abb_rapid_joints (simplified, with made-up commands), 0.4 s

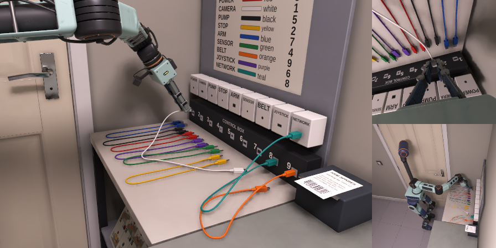R joints 19 84 78 85 -116 66 75, 715 213 103, 56 0 -83, -1 100 0, 16. Torso joints 395. Base. Camera 249 -744 405, 42 84 -33, 90 -44 1
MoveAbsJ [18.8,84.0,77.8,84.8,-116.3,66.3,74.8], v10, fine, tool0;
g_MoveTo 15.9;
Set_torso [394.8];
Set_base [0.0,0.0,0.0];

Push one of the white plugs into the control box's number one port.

MoveAbsJ [6.3,85.8,77.0,72.2,-115.7,66.4,74.7], v300, fine, tool0;
g_MoveTo 0.0;
Set_torso [388.7];
